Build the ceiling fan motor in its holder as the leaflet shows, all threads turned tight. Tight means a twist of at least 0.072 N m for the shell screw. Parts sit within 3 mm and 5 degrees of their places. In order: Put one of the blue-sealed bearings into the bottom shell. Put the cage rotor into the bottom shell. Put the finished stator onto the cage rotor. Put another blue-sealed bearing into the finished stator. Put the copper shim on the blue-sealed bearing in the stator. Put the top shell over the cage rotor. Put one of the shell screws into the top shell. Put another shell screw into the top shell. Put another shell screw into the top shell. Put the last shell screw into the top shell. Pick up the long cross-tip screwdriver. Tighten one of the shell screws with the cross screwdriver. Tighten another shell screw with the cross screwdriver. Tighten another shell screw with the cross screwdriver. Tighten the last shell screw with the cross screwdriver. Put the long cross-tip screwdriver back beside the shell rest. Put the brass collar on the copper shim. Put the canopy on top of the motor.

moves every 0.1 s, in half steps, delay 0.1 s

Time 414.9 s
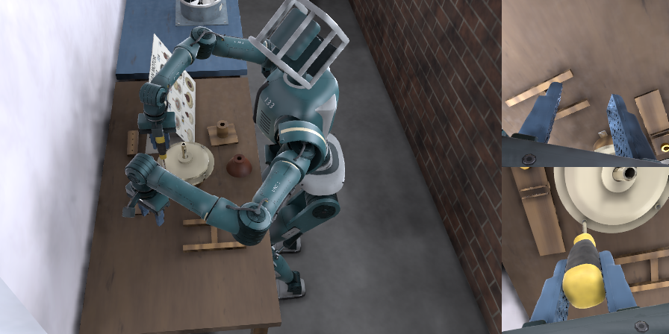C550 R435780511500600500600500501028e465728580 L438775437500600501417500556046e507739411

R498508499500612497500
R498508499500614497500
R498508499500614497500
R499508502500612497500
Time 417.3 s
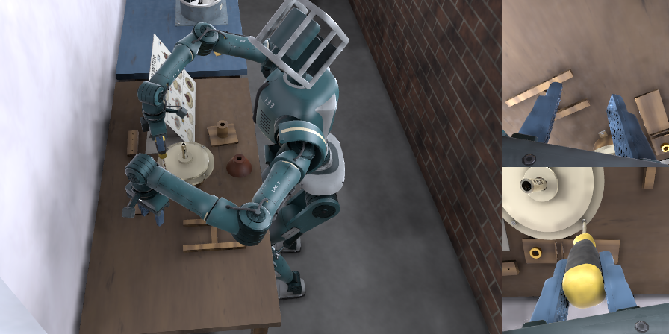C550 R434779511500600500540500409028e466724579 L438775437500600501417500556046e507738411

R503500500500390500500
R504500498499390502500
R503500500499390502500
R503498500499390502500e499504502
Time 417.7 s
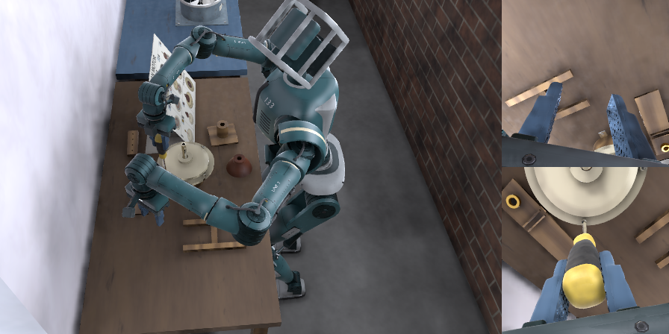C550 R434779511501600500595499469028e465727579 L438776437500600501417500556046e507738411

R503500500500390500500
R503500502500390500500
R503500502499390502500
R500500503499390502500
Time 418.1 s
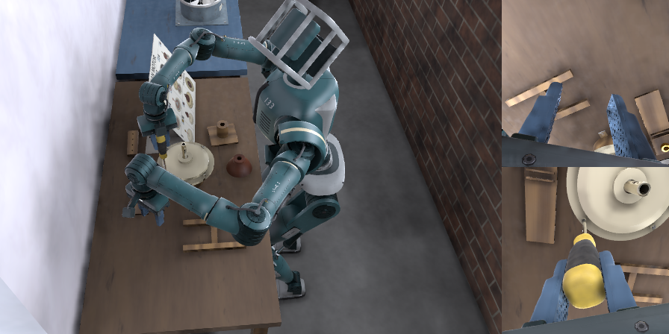C550 R435779511501600500586499551028e464729580 L438776437500600501417500556046e507739411

R500500503502390501500
R500500503502390501500
R500498503499390502500
R499500504499390502500
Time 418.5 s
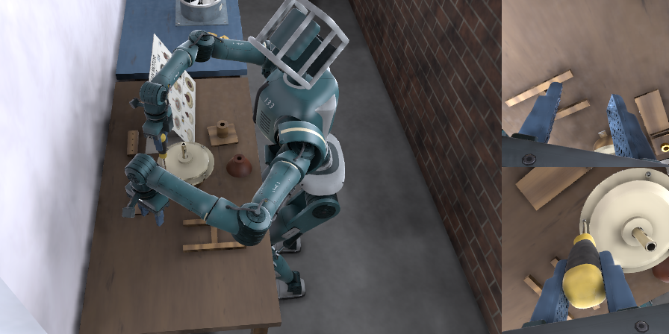C550 R435779511500600500530500595028e463732580 L438776437500600501417500556046e507739411

R499500504500390500500
R499500502500398500500
R498500499500436500500
R500500500
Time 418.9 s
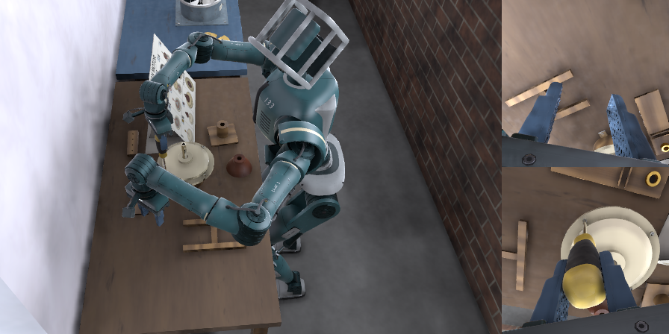C550 R435779512501600500442501581028e462734581 L438776437500600501417500556046e507739411

R500500500500496500500
hold
hold
R499506502
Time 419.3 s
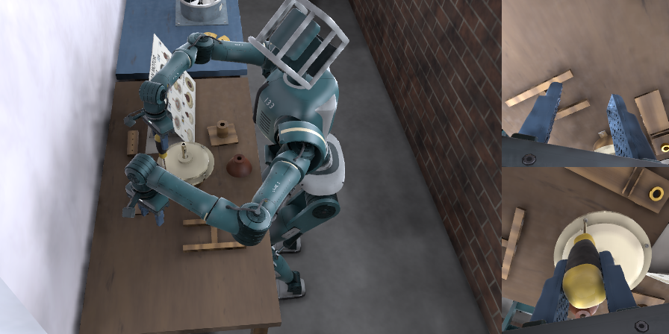C550 R435779512501600500434501575028e462734581 L438776437500600501417500556046e507739411

R499512502500508500500
R500510500500548500500
R501504498500592500500
R501504496501610498500e504486498
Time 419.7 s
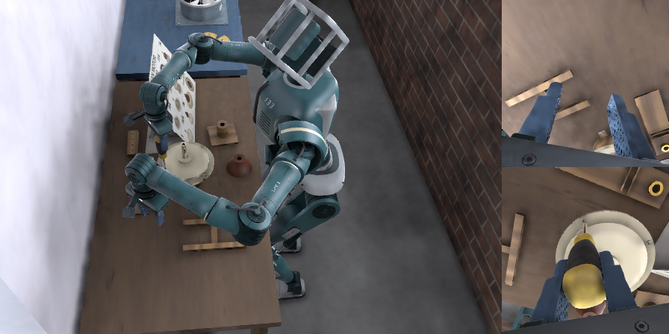C550 R435781512501600500439501580028e462735581 L438775437500600501417500556046e507739411

R501504496501614498500
R501504496500614500500
R500504497500614500500
R500504497501614498500
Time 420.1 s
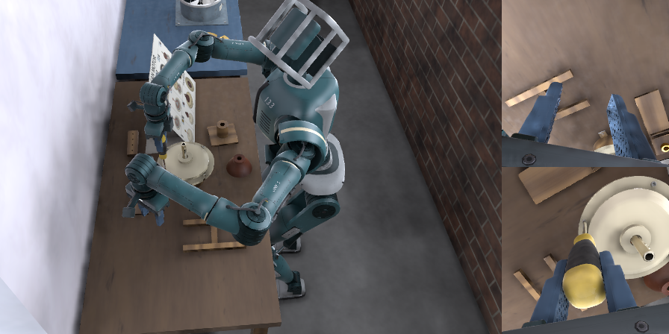C550 R435781511500600500528500596028e463732581 L438776437500600501417500556046e507738411

R498504496501614498500
R497504498501616498500
R497504498500616500500
R498504499500614500500
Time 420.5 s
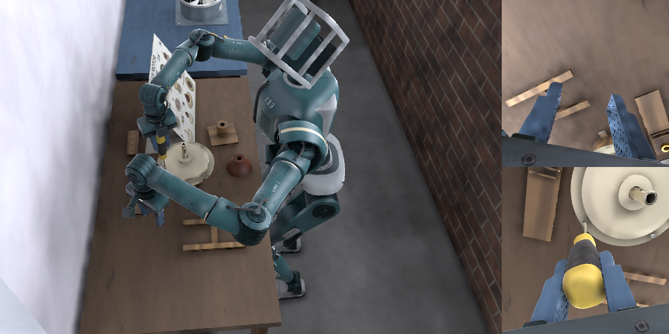C550 R435781511501600500591499541028e464730580 L438776437500600501417500556046e507738411

R497504500501614498500
R497504500501614498500e507484497
R497504500501614498500
R497504500501614498500
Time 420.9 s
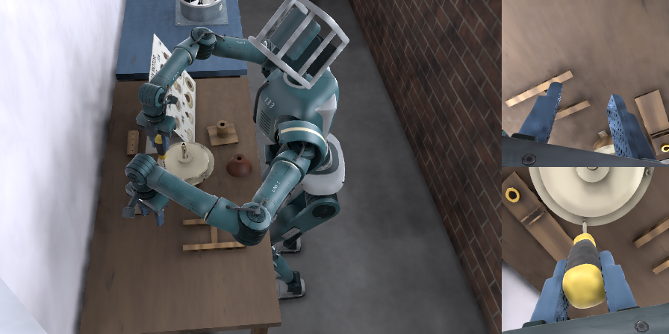C550 R434781511501600500590499457028e465727579 L438776437500600501417500556046e507739411

R499504502501614498500
R499504502501614498500
R499504502501614498500
R500504503501616498500
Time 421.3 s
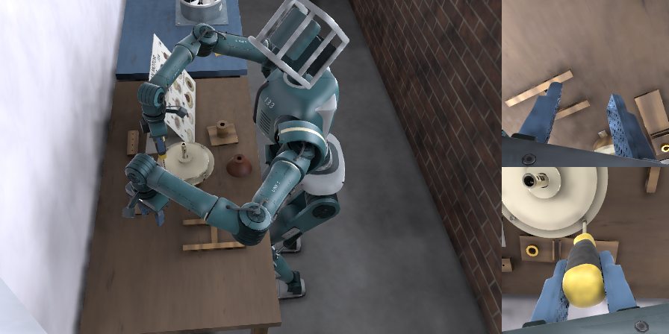C550 R433781511500600500526500403028e466724579 L438775437500600501417500556046e507739411

R500506503500616500500
R502506504500614500500e510478500
R500504503501604498500
R502498501500560500500
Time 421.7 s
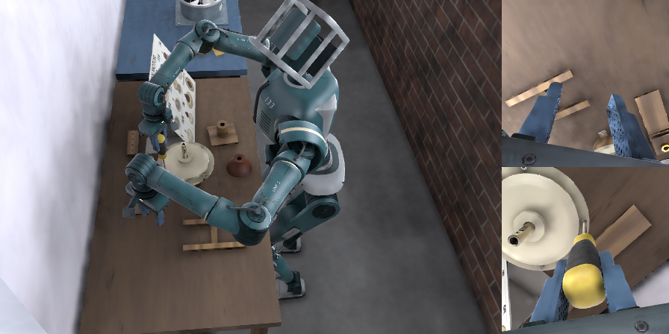C550 R433781512500600500443500418028e467720579 L438775437500600501417500556046e507739411

R503490500502506501500
R501490498502450501500
R500494497500410503500
R498500496499392502500
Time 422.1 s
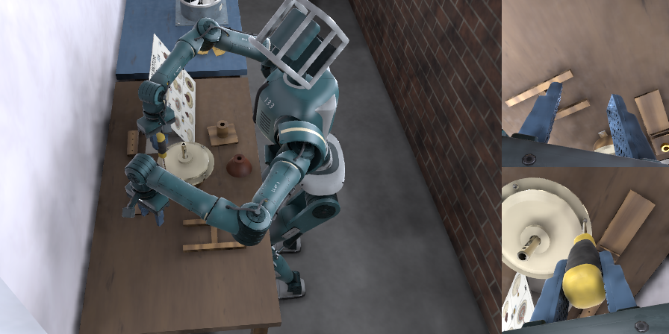C550 R434779512500600500436500423028e468719578 L438775437500600501417500556046e507739411

R500500497500388500500
R501500496502388501500
R501500496502388501500
R502500497500388500500
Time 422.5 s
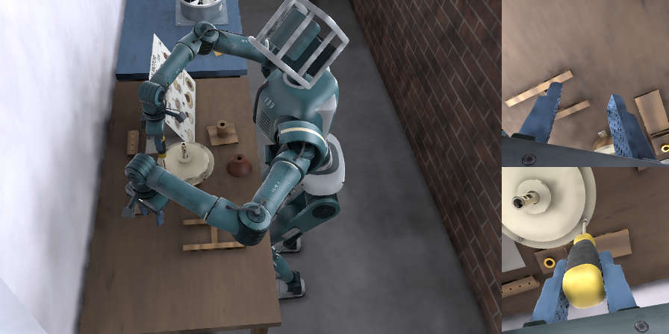C550 R434779511500600500515500401028e466723579 L438775437500600501417500556046e507739411

R503500500500388500500
R501498498499388502500
R504500498500390500500
R503500500500390500500
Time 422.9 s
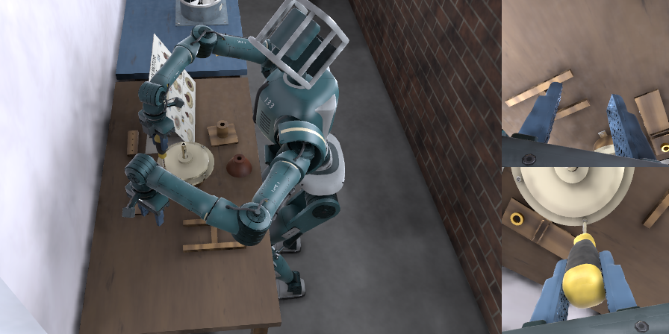C550 R434779511500600500578500438028e465727579 L438776437500600501417500556046e507739411

R503500500499388502500e498504503
R504500501502388501500
R503498502502388501500
R502500501500388500500
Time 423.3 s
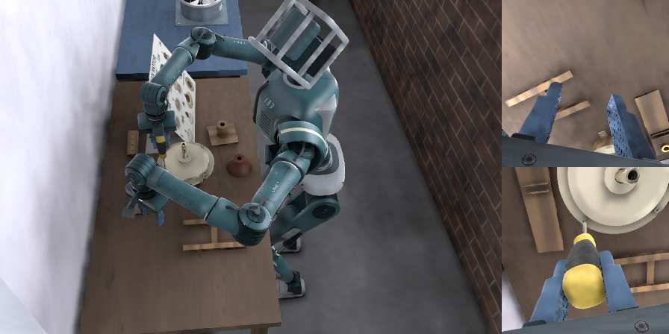C550 R435779511500600500598500518028e464728580 L438776437500600501417500556046e507739411

R500500503500388500500
R502500504502388501500
R502500504502388501500
R500500503499388502500
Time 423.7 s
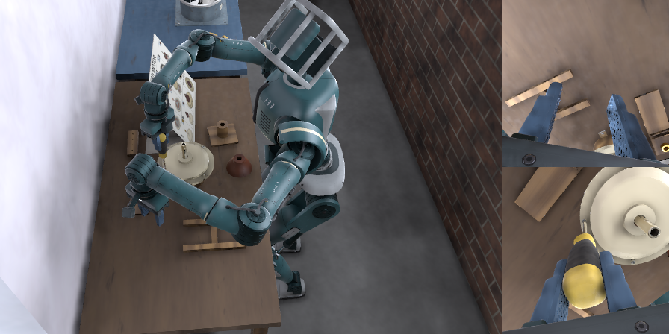C550 R435779511500600500541500591028e463731580 L438776437500600501417500556046e507739411

R499500502500388500500
R498500503502388501500
R499500502502396501500
R499498502500436500500
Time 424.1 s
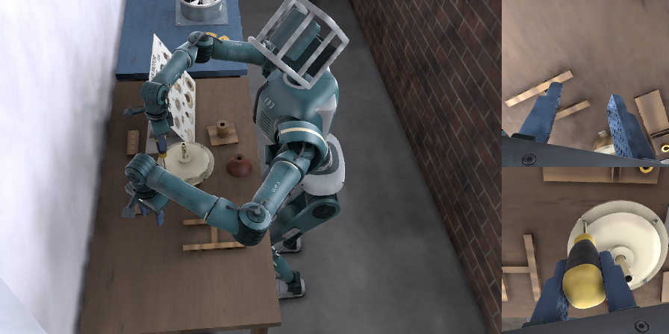C550 R435779512500600500458500591028e463734581 L438776437500600501417500556046e507739411

R500498500500478500500
R500500500
hold
R500502500
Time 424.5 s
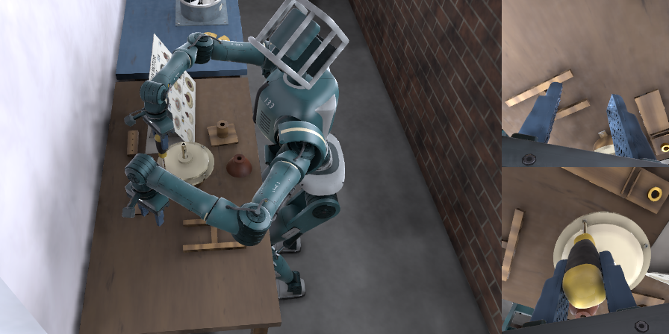C550 R435779512500600500434500575028e462734581 L438776437500600501417500556046e507739411

R502508501
R503514500500508500500
R501510498500548500500
R501504498498590499500
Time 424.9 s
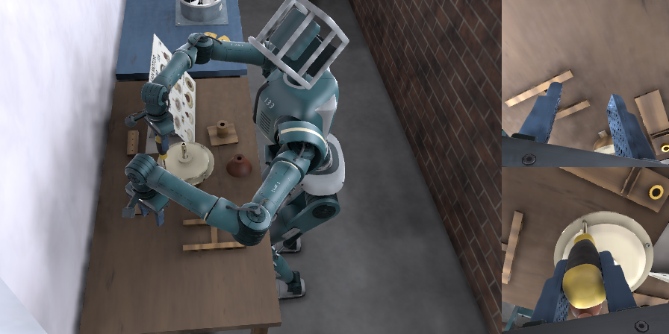C550 R435781512499600500440500580028e462735582 L438775437500600501417500556046e507739411

R501504498500610497500e503488500
R501504496500614497500
R501506496501614498500
R501506496501616498500
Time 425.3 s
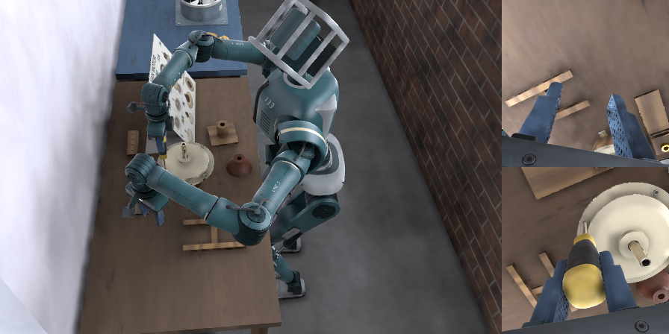C550 R435781511499600500517500599028e463732581 L438775437500600501417500556046e507739411

R500506497498616499500
R500506497498614499500
R500506497500614497500
R497506498500614497500
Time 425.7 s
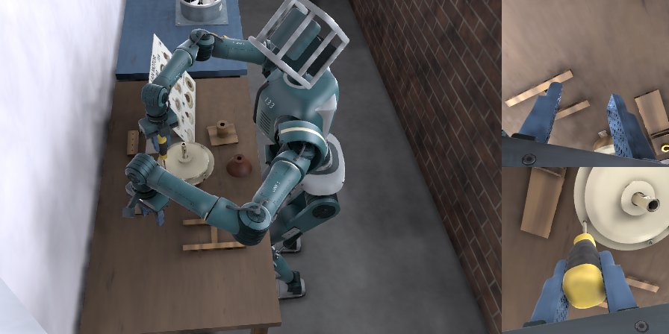C550 R435781511499600500580501559028e463731580 L438776437500600501417500556046e507739411

R498506499500614497500
R498506499498614499500
R498506499498614499500e505484496
R497506500500614497500
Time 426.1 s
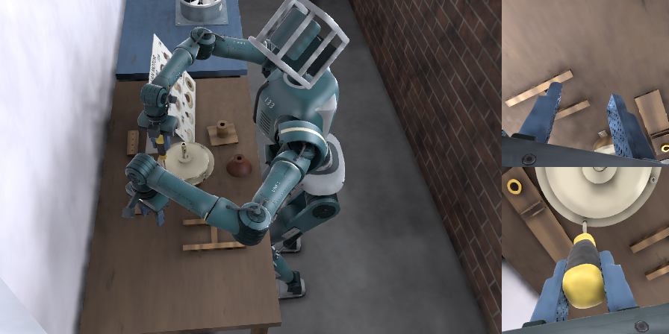C550 R435781511499600500594501467028e464729580 L438775437500600501417500556046e507739411

R497506500500616497500
R499506502500616497500
R499506502498614499500
R500506503498614499500
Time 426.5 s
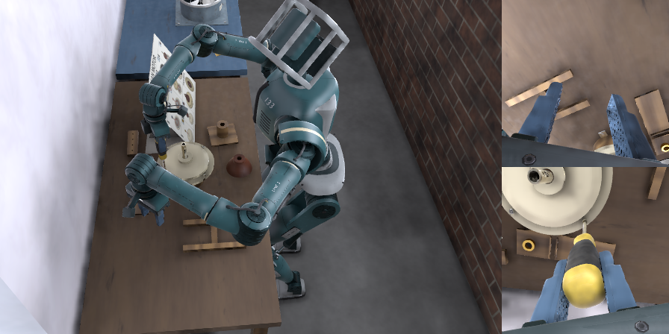C550 R434781511499600500536500407028e465725579 L438775437500600501417500556046e507739411

R500506503500614497500
R500506503500614497500
R500506503500614497500
R502506501500606497500
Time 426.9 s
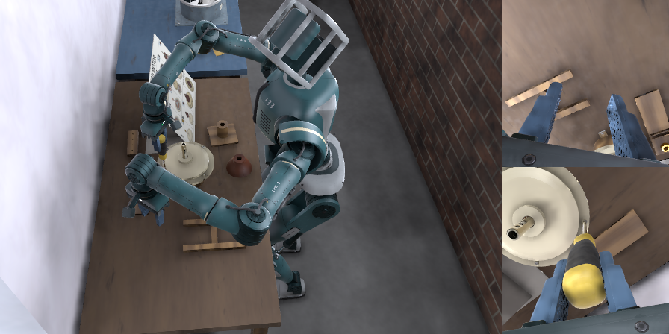C550 R434781512499600500452500412028e467722579 L438775437500600501417500556046e507739411

R502498501501560498500
R500492500500506500500
R500490500500450500500
R498494499500408500500e496508499
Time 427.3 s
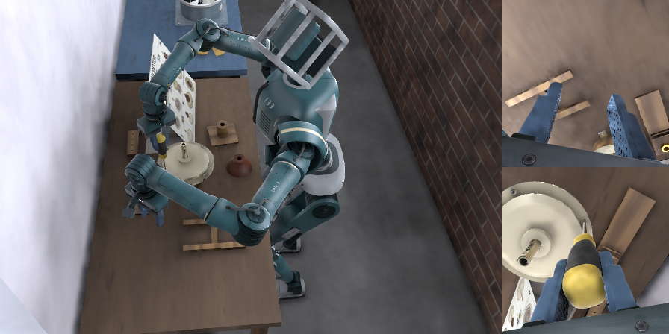C550 R434780512500600500426500433028e468720579 L438776437500600501417500556046e507739411

R498500496500392500500
R499500494499388502500
R501500496499388502500
R501498498500388503500
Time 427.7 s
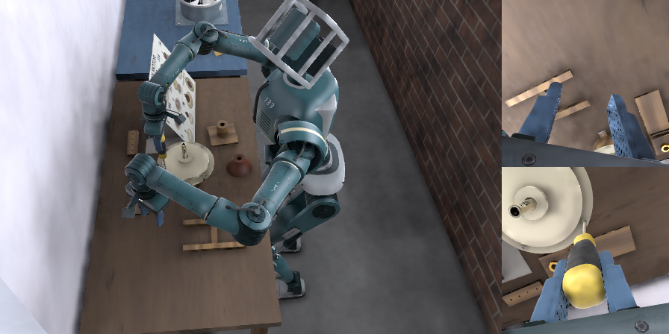C550 R434780511500600500504500400028e466723579 L438776437500600501417500556046e507739411

R501500498500388503500
R502500497500388500500
R504500498500388500500
R503500500499388502500
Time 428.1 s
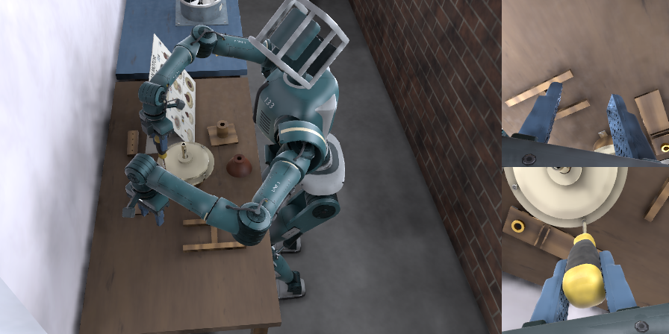C550 R434780511500600500578500438028e465726579 L438776437500600501417500556046e507739411

R503500500499390502500
R503500500502390501500
R503500500502388501500
R503500502500388500500
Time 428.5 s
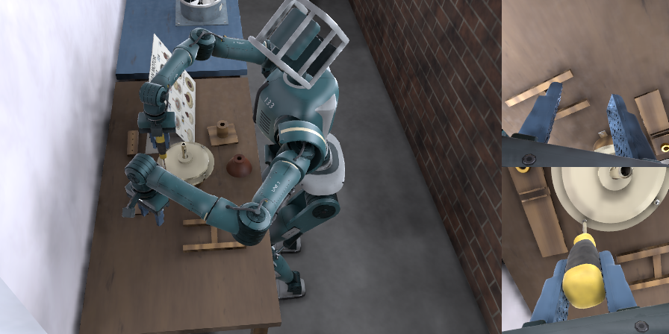C550 R435780511500600500600500507028e464729580 L438776437500600501417500556046e507739411

R502500504499388502500
R502498504499388502500
R502498501502388501500e500504500
R502500501502392501500
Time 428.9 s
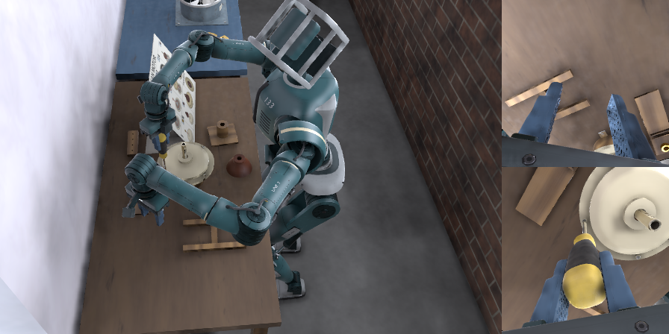C550 R435780511500600499560501580028e463732581 L438776437500600501417500556046e507739411

R500500503500420500500
R500500503500448500500
R499500502500460500500
R500500500500464500500
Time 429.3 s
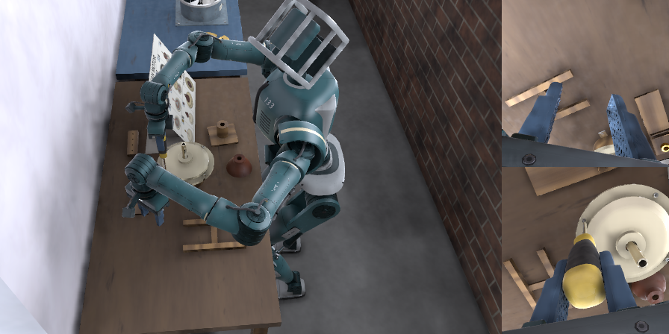C550 R435780512500600500502500600028e463733581 L438776437500600501417500556046e507739411

R500500500500464500500
R500500500499458502500
R499500502499432502500
R498498503502412501500
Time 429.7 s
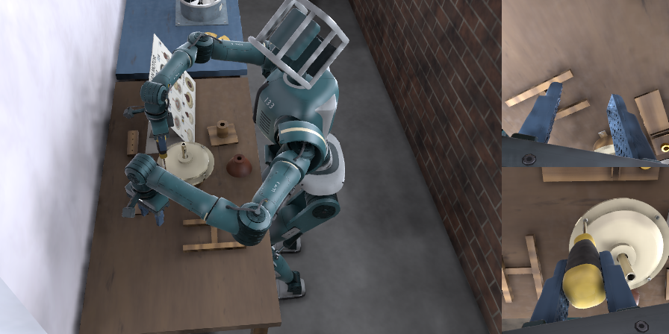C550 R435780512500600499465501594028e462734581 L438776437500600501417500556046e507739411

R499498502502438501500
R500500500500478500500
hold
hold
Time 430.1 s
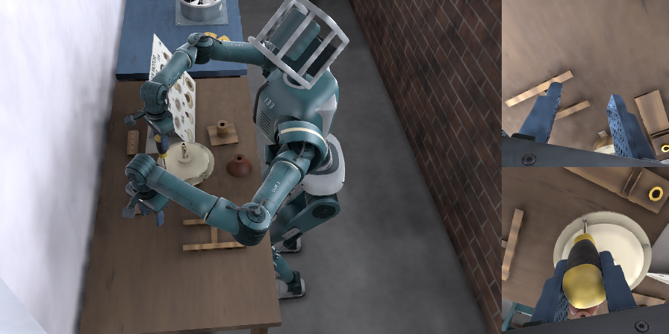C550 R435780512500600500434500575028e462735581 L438776437500600501417500556046e507739411

R500506500
R500512500500508500500
R500510500500548500500
R501504498500590500500
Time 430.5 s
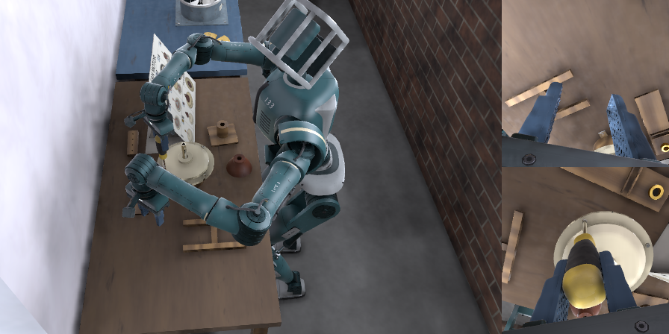C550 R435781512500600500436500577028e462735581 L438776437500600501417500556046e507739411

R501504498500610500500
R501504498500614497500
R500504497500614497500e504486498
R500504497501614498500
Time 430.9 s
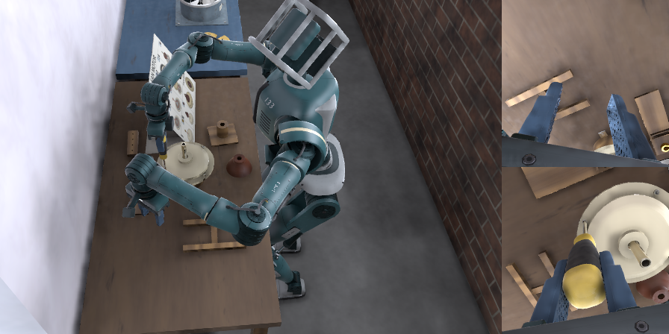C550 R435781512500600499517501599028e462734582 L438776437500600501417500556046e507739411

R500504497501616498500
R500504497501616498500
R500504497501614498500
R498504499501614498500
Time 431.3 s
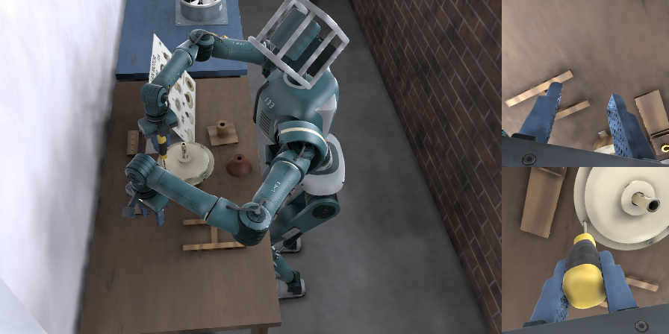C550 R435781511500600500586500550028e463731581 L438776437500600501417500556046e507739411

R498504499500614497500
R497504500500614497500
R497504500500614497500
R497506500501614498500
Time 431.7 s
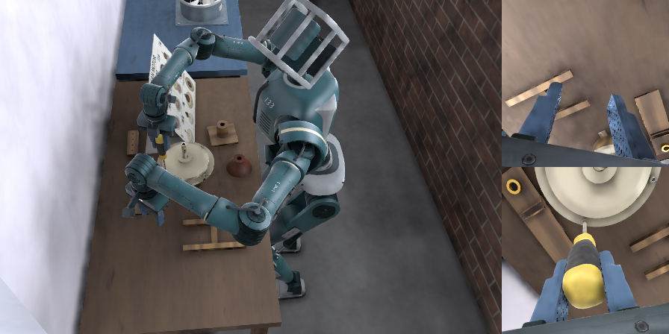C550 R434781511500600499594500467028e464729580 L438776437500600501417500556046e507739411

R497506500501614498500
R499506502500614497500
R498506503500614497500e507482497
R499506502500614497500
